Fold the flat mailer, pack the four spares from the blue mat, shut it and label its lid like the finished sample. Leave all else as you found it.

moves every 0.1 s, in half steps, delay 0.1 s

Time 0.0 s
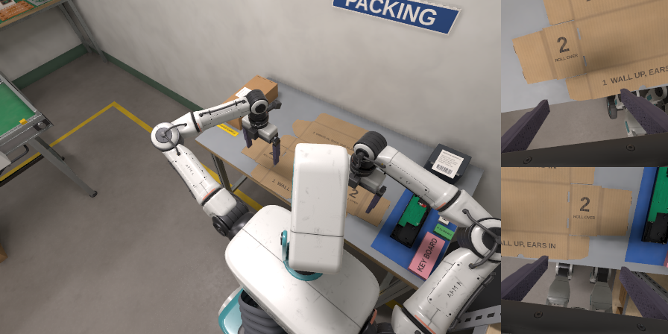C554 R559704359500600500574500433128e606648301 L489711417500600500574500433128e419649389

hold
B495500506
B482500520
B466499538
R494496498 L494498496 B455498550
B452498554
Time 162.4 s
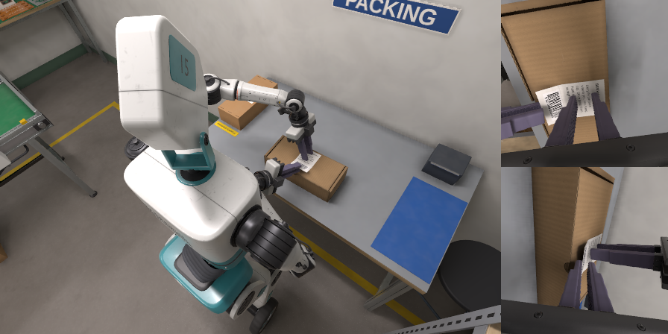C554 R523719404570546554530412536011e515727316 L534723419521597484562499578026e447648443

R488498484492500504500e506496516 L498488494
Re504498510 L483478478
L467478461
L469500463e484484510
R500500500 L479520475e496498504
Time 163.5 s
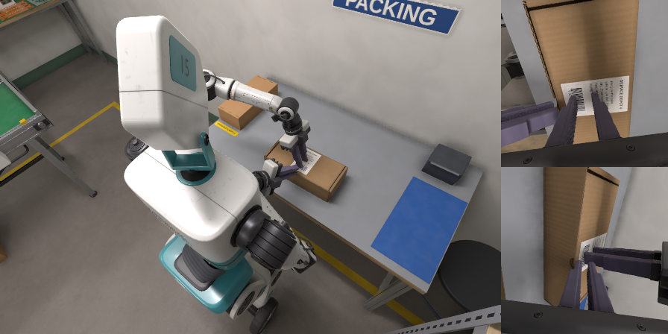C554 R521719401569550552532414540011e516727319 L528723411521596484562499578026e444645445

L498476502500500502503
L492454508
R500496500502500500500 L479444519504500502509
R508480508512500492500 L457452541508500504500
R520462517522500483500 L436466562512500506516
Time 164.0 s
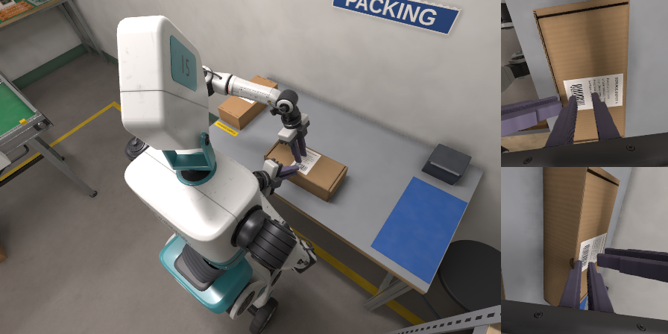C554 R521719401569550553532414540011e516727319 L526715413520597485562499578026e442640446

R543450525527500477500e519496471 L428472572514500506500
R567448526527500477505e511500452 L426474572516498506507
R586458510520500483500e531494447 L426476570516498506500
R594468495514500488515 L426476572514500508506
R597480481508500494500 L426474572514500508500
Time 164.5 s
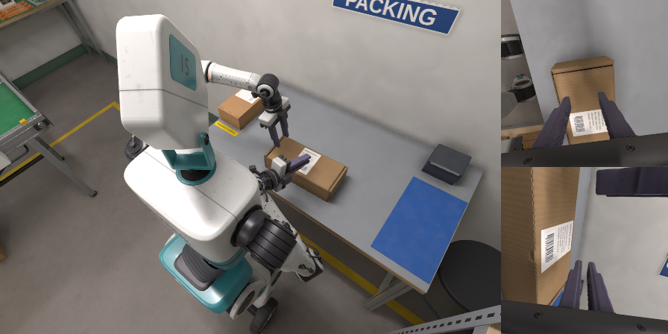C554 R535707406576525561516403520011e522726311 L507706431515599498562492578049e424632452

R597490469504500498512 L428476570514498508505
R597494463 L438480558512498506500
R595496463500500500510 L455484545510500506500e462486501
R595496465e560440428 L475490525506500504500
R593494465500500500506
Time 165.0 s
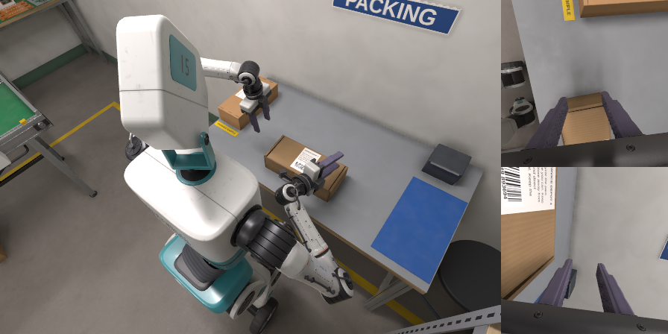C554 R561703398576520562513402516045e540715292 L489700448510599510562486577060e409629454

R581496470
R561498476
R532498487
hold
hold
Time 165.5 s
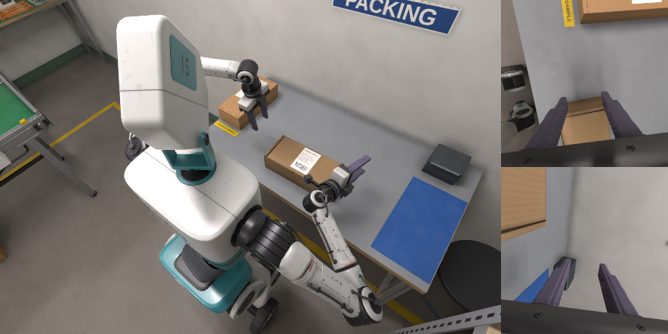C554 R580702391576520562513402516051e549701278 L488700449509599511562486577060e409628454

R500500500
L500500500
hold
hold
hold
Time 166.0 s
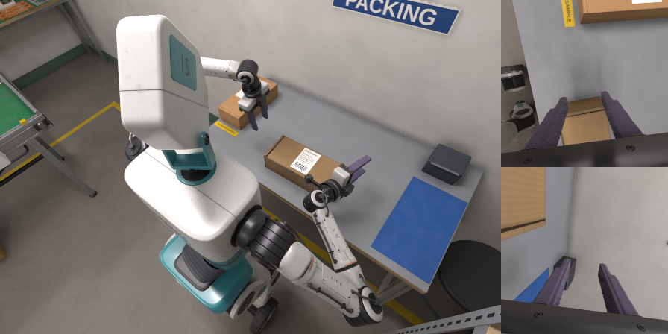C554 R580702391576520562513402516051e549702278 L488700449509599511562486577060e409628454

hold
hold
hold
